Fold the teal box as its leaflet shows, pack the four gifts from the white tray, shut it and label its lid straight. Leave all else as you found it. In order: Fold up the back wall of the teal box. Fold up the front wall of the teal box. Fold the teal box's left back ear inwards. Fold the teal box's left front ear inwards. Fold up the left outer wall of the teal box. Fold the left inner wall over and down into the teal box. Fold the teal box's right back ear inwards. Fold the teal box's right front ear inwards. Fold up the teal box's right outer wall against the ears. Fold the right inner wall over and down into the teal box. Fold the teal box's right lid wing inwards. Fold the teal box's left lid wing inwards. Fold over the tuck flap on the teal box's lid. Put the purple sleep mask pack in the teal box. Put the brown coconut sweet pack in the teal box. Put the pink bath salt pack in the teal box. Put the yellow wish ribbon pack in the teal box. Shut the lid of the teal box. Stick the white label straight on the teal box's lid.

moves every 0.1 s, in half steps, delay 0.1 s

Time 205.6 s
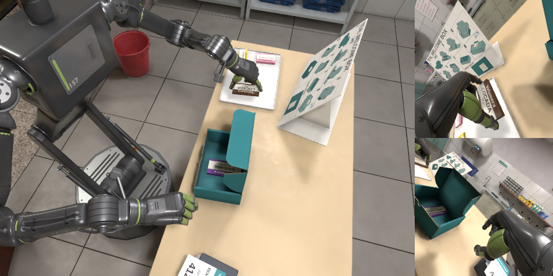C557 R487697322541591509589458520027t515518624i515576625m506544575r490540566l479539559e372680306 L535714444510598516402507517068t515509624i515399625m506455563r490458556l478459551e473699502

L424490430497500488500
L424490430496500486500
L427492431496500486500
L433492429497502488500e498524440
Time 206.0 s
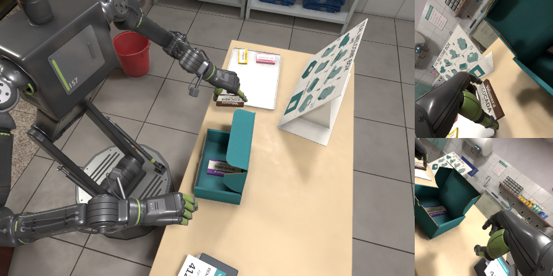C557 R487697322541591509589458520027t515518624i515576625m506544575r490540566l479539559e372680306 L520712428520597514403518517068t515509624i515399625m506455563r490458556l478459551e470706492

L442494425498502490500e503518431
L456496417
L467496412
L478498407501502502500i500517502r499499499l500499499
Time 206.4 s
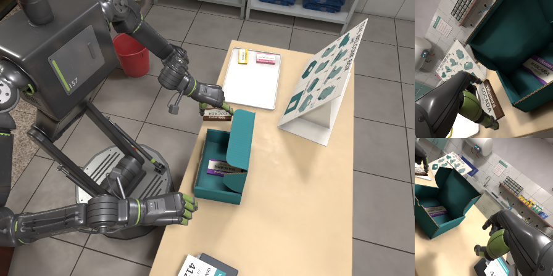C557 R487697322541591509589458520027t515518624i515576625m506544575r490540566l479539559e372680306 L510711410525596513404522517068t515509624i515399625m506455563r490458556l478459551e470709475

L488500405502502504500
L504502407501500506500
L521504411499500509500
L535508413501502513500e513470423
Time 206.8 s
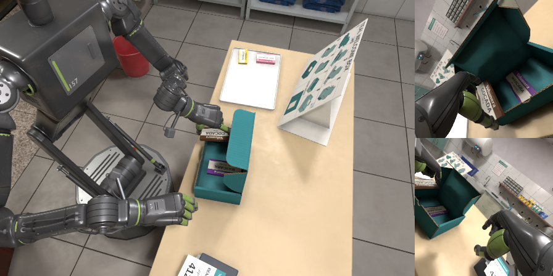C557 R487697322541591509589458519027t515518624i515576625m506544575r490540566l479539559e372680306 L510712389520597514403518518068t515509624i515399625m506455563r490457555l478458550e471707454

L542514419502502514500e514464431
L533538440502502514500
L519564464500500515500
L508578483500500515500
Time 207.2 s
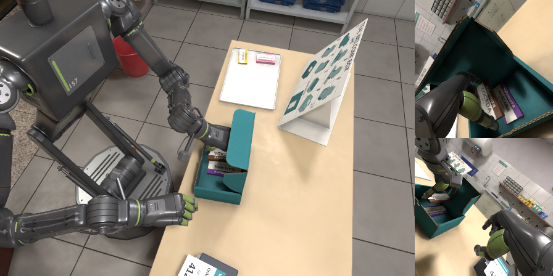C557 R487698322541591509589458519027t515518624i515576625m506544575r490540566l479539559e372680306 L516720375510598517402506519068t515509624i515399625m506455563r490457555l478458550e472702443

L500578496501500513500
L501558502499500507500
L501534502499500503500
L500516504
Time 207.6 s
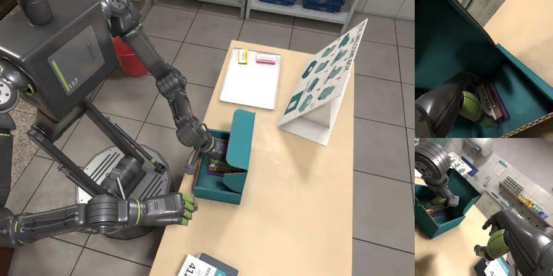C557 R487697322541591509589458520027t515518624i515576625m506544575r490540566l479539559e372680306 L516733374503598517402500519068t515509624i515399625m506455563r490457555l478458550e469704443

hold
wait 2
L500500504t500491502i500508502
L500496504t500499500i500499500
L500492504t500502500i500498500
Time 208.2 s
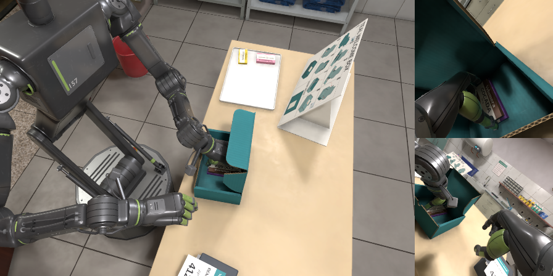C557 R487697322541591509589458519027t515518624i515576625m506544575r490540566l479539559e372680306 L516733374503598517402500519069t515510624i514397624m506455563r490457555l478458550e469704443

L500488504t500504499i500497500
L499482503i500496499m500501503r500501502l500501501
L499476503499500498500i501497499m500500506r500502506l501502505
L498450505499500492500t501500500i501499500m500500506r500501504l500501504
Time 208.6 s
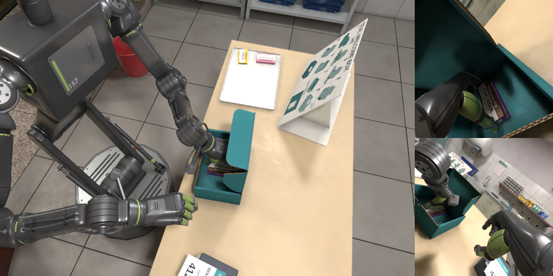C557 R487697322541591509589458520027t515518624i515576625m506544575r490540566l479539559e372680306 L516730374504598517402500519074t514513623i514393623m506456566r490459558l478459552e469703443

L498426512497500488500m500500506r501503504l501502504e519488503
L491420525496500485500t500499500m500501505r500501505l501501504e519492514
L482430540497500484500m500501504l501501504e513502525
L468456564498500486500r500499503e503516547
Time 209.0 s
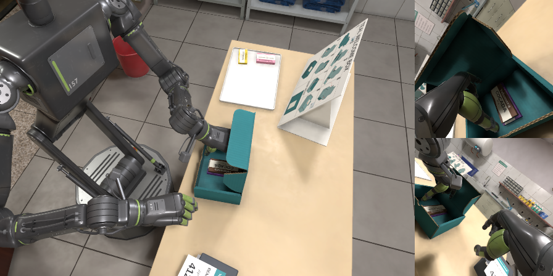C557 R487697322541591509589458520027t515518624i515576625m506544575r490540566l479539559e372680306 L515715379515598515403512519072t515512623i515394624m506457573r490460564l479461558e472703446

L459478583498500486500r500500502
L464490594497498488500r500500501l500500501
L475494595499498492500r500500501
L492496599
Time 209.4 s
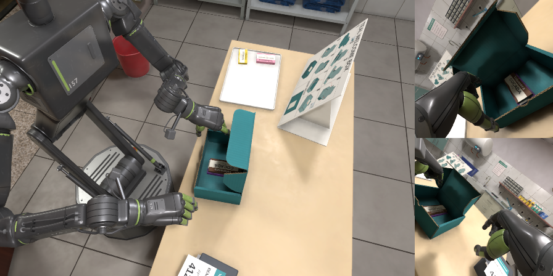C557 R486697322541591509589458520027t515518624i515576625m506544575r490540566l479539559e372680306 L508711397524596513404521518072t515512623i515394624m506457574r490460566l479461559e471708462

L508498601501500497500t500495502i500505502m500500501
L518500599e500496598
L524500596500498500500e499490598
L532500595501498502500e496484593
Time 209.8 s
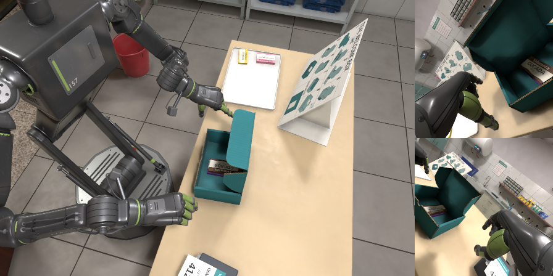C557 R487697322541591509589458520027t515518624i515576625m506544575r490540566l479539559e372680306 L512711418525596513404522518066t515508624i515399625m506457574r490460566l479461559e470708484

L539502592502498504500e495478589
L547504589502500506500
L550502585501500506500
L551502585501498506500
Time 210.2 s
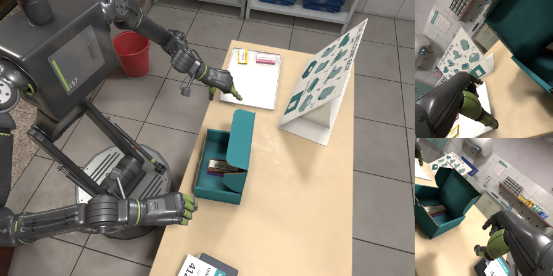C557 R487697322541591509589458520027t515518624i515576625m506544575r490540566l479539559e372680306 L522712438520597513403518517065t515507625i515399625m506457575r490460566l479461560e468702503

L551504585502498506500
L552504586502500504500
L552502586502500504500
L550502585502498506500
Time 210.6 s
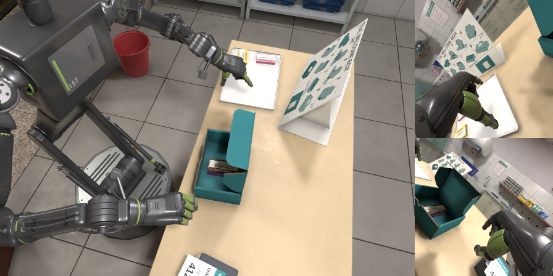C557 R487697322541591509589458520027t515518624i515576625m506544575r490540566l479539559e372680306 L533714457516598514402514517065t515507625i515399625m506457575r490460566l479461560e465694518

L550504585502498506500e490458548
L551504585500498504500
L551502585500498504500
L551502585502500506500
